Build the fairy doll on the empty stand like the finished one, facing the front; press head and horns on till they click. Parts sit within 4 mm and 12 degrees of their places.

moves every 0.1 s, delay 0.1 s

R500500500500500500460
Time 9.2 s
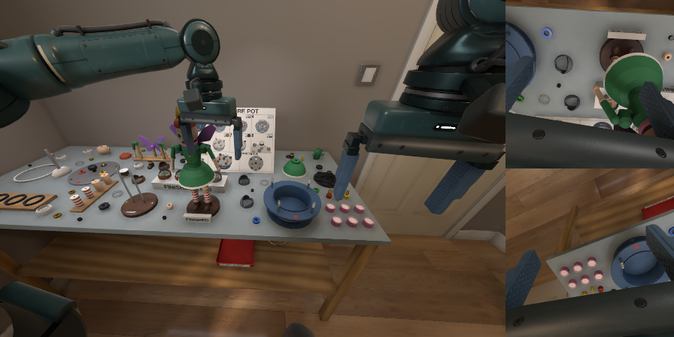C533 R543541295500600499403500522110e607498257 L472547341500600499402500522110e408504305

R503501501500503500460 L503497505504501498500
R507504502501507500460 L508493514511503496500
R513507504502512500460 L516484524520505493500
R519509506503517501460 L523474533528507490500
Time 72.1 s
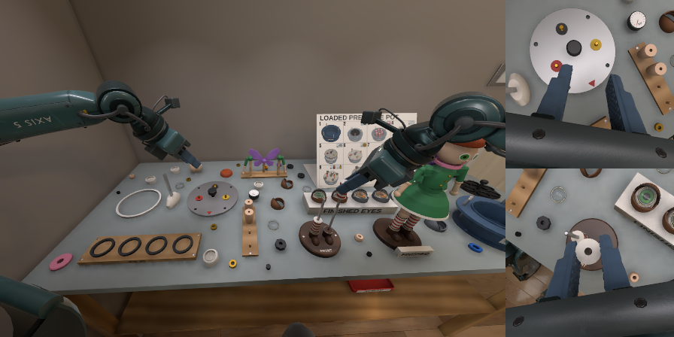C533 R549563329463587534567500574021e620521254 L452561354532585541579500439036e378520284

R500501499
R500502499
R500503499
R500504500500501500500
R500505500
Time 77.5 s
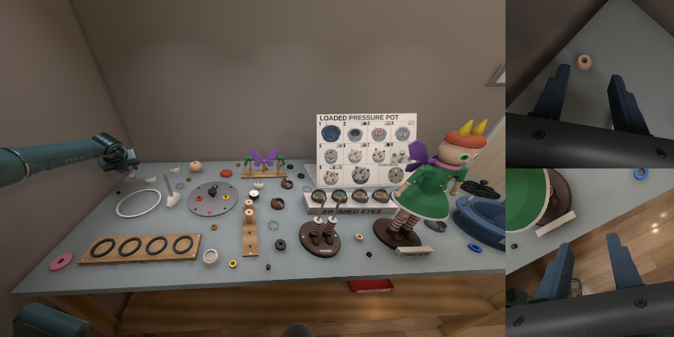C533 R622566304506595529598500478035e631534217 L365596397465577554584501554040e382534294

hold
hold
L495510503
L490520506
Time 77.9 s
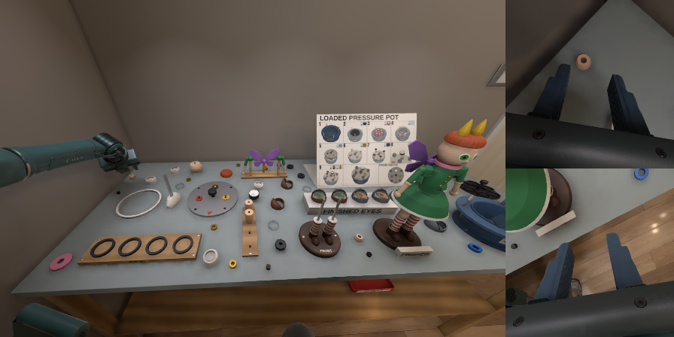C533 R622566304506595529598500478035e631534217 L365596397465577554585500553040e382535295

L488525509500500499500
L490524512
L491521512
L493517511
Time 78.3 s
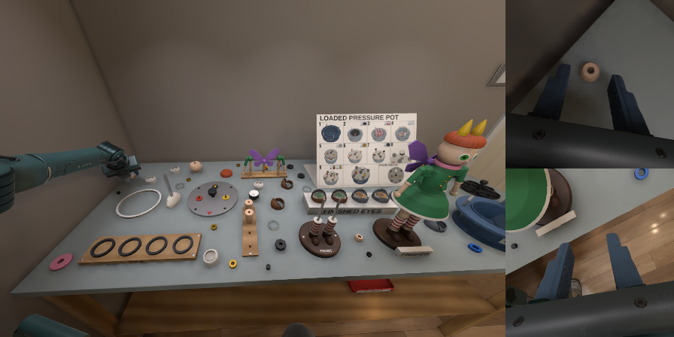C533 R622566304506595529598500479035e631534217 L360606401466577554584500554040e386539300

L496509507
L499503503
hold
hold
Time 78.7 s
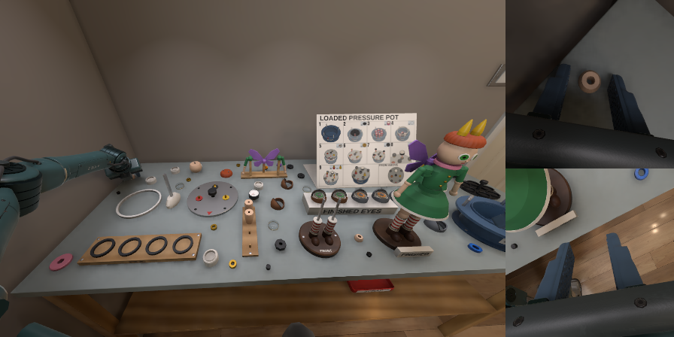C533 R622566304506595529598500479035e631534217 L359609404466577554585500553040e391543304

L500500500500499500460
hold
hold
hold
hold
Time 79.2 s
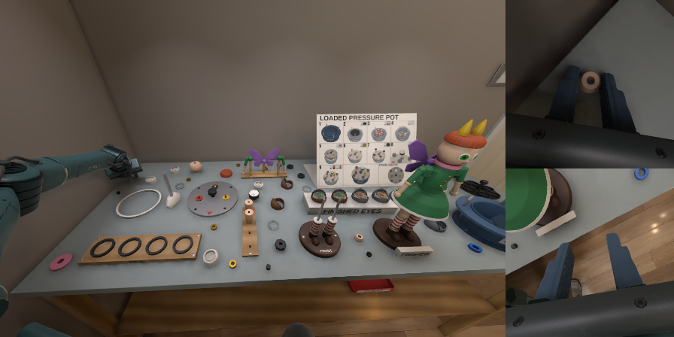C533 R622566304506595529598500479035e631534217 L359609403465577554584500554022e391543304

hold
L500499500
L499492500
L499481499500501500500
L504467497500502500500
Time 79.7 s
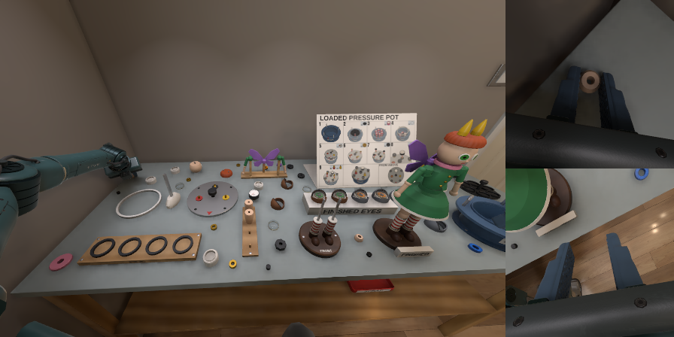C533 R622566304506595529598500479035e631534217 L358607403465577554584500554021e390543304

L510456495500503500500
L515449493500503500500
L518447491500504500500e487476483
L521448489500505500500
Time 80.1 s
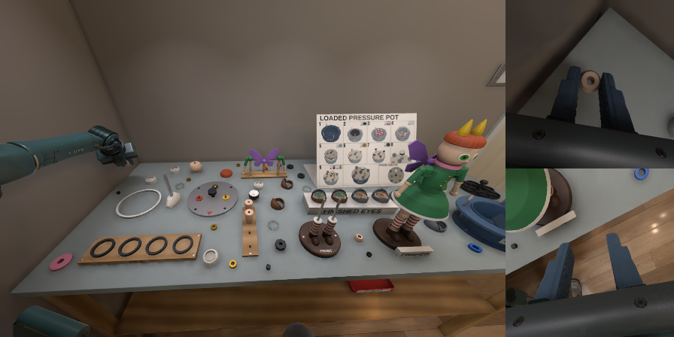C533 R622566304506595529598500479035e631534217 L363588401468577556586500551021e385535298

L525451488500506500500
L532457485500507500500
L539464482500508500500
L545474479500509500500
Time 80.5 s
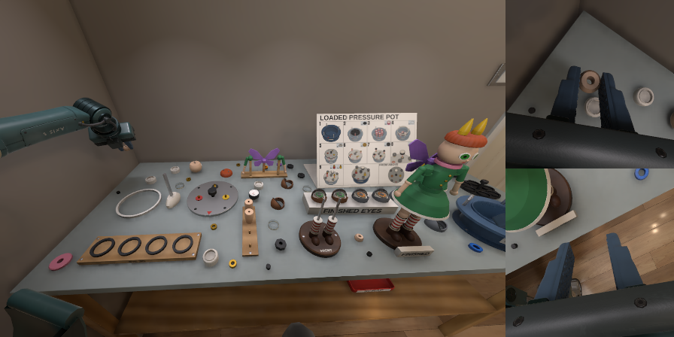C533 R622565304506595529598500479035e631534217 L375568396473576559591500542021e380527290

L550483478499511500500
L552492477499512500500
L553498476500512500500e495500492
L554501476500512500500e497499495
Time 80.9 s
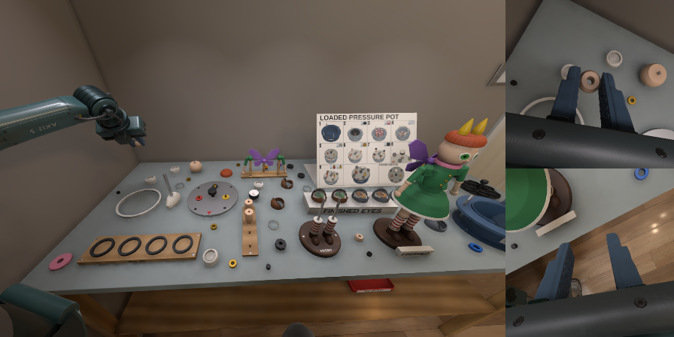C533 R622565304506595529598500479035e631534217 L396562386482576562596500528021e376527285

L554502476499512500500e499498498
L554502476499512500500e501498501
L554501476500512500500e503496503
L554501475500512500500
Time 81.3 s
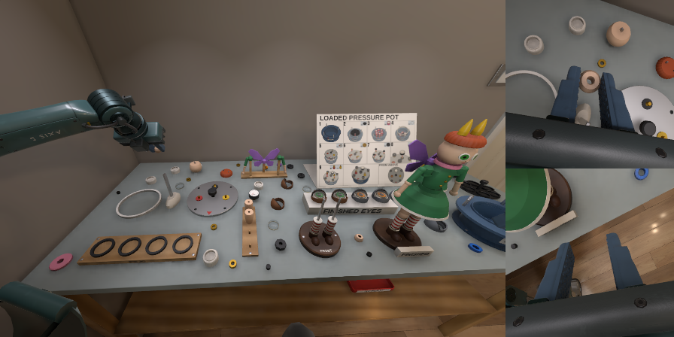C533 R622566304506595529598500479035e631534217 L419562376493576564599501511021e376527283

L554501475500511499500
L554501475499511499500
L554501476499512500500e512487513
L554501475500512500500e514485514
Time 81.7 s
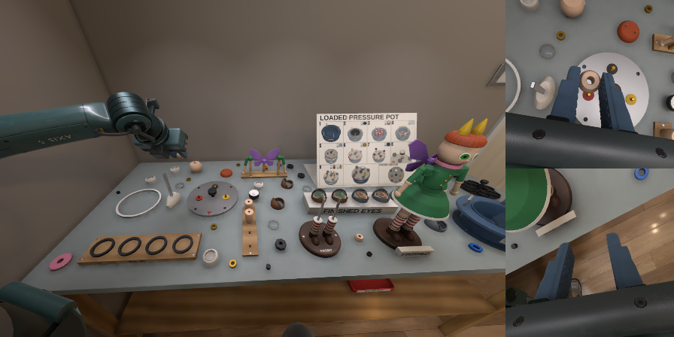C533 R622565304506595529598500479035e631534217 L441562366503577564600500495021e378524286

L554500475500512500500e516485516
L554500475500512500500e519485518
L553501475500512500500e523485519
L553501474499512500500e525484519
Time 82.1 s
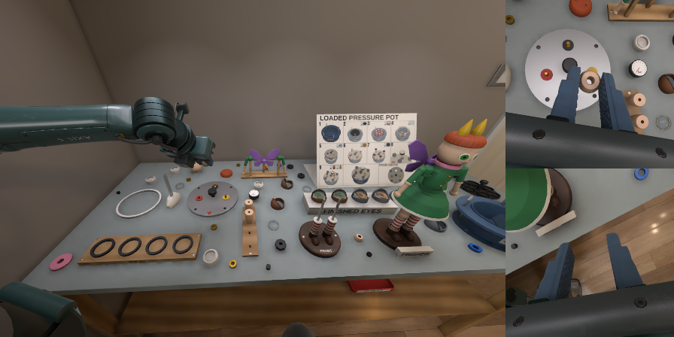C533 R622566304506595529598500479035e631534217 L464562356514576563597501478021e385518293

L554500474499512500500e529484520
L554500474500512499500e532485520
L552501475500511499500e534486519
L543501479500510500500e531489515
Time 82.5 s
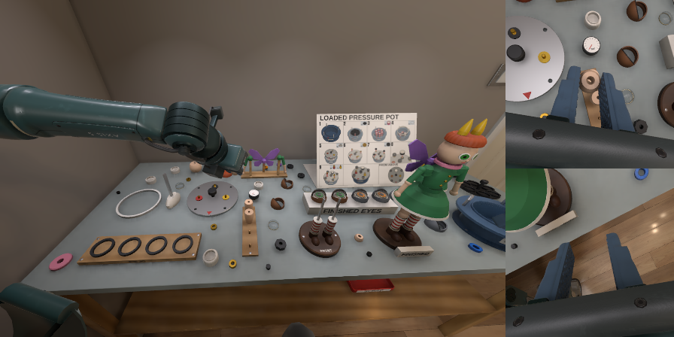C533 R622566304506595529598500479035e631534217 L486562345525576560592500462021e397511302

L533500484500508500500e524492511
L518500491
hold
L500500500
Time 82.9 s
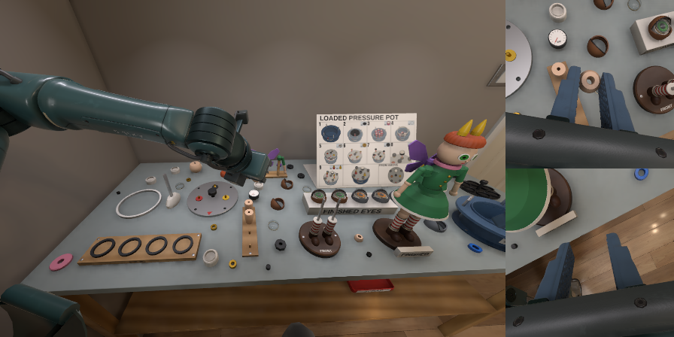C533 R622566304506595529598500479035e631534217 L498563340530576557589500454021e408507307

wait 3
B499499500
B498494500
B496488500
B494481500
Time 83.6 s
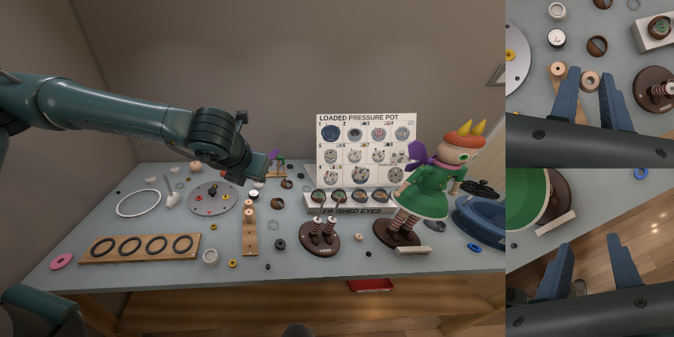C533 R622566304506595529598500479035e631534216 L498563340530576557589500454021e408507307

B492476500
B490471500
B489468501
B488465501
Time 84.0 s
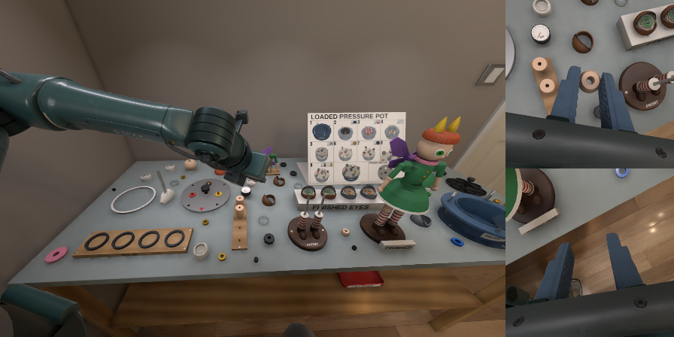C533 R622566304506595529598500479035e631534217 L498563340530576557589500454021e408507307

B488464500
B488464500
B488465500
B489467501
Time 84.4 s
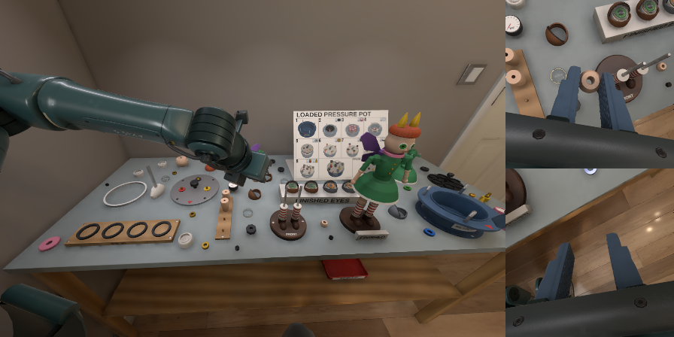C533 R622566304506595529598500479035e631534217 L498563340530576557589500454021e408507307

B490471500
B492475500
B493481500
B495487501
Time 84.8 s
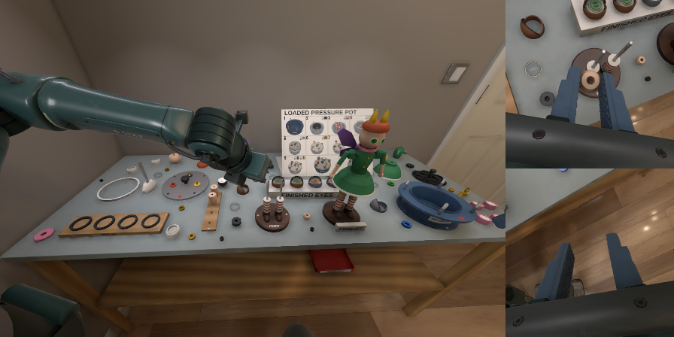C533 R622566304506595529598500479035e631534217 L498563340530576557589500454021e408507307

B498493500
hold
hold
hold
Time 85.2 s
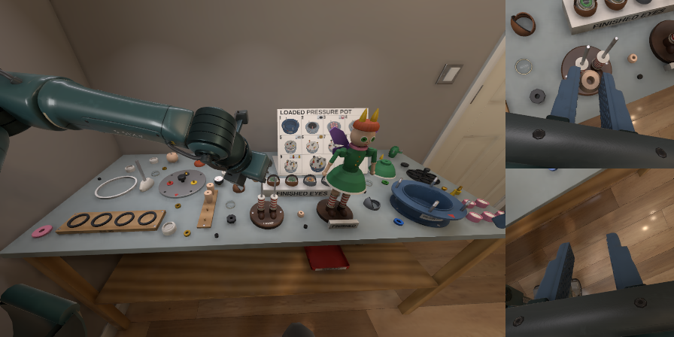C533 R622566304506595529598500479035e631534217 L498563340530576557589500454021e408507307

hold
hold
hold
L499500501
hold
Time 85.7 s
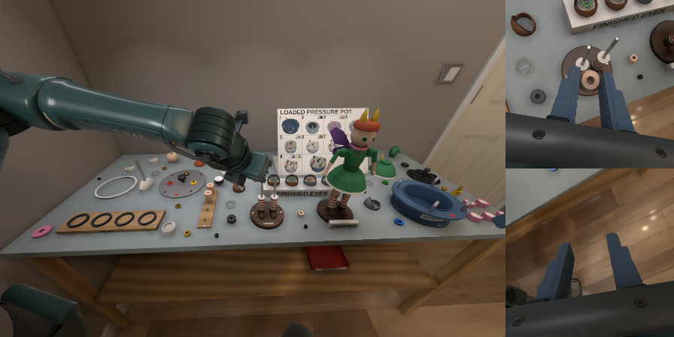C533 R622566304506595529598500479035e631534217 L498563340530576557589500454021e408507307

hold
hold
L503502507499500500500
L506504514
L510506522
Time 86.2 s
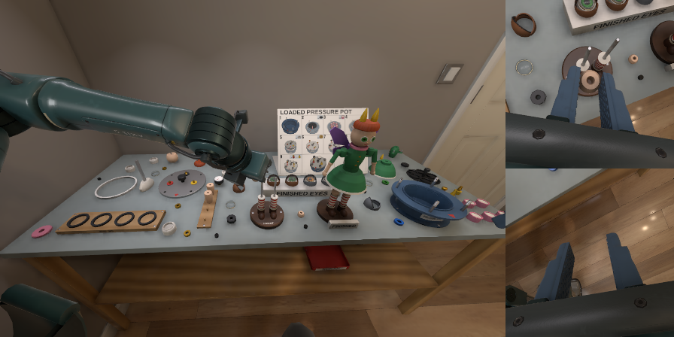C533 R622566304506595529598500479035e631534217 L498563341530577557589500454021e408508307

L512508526499500500500
L510509520
L505510511
L502506504
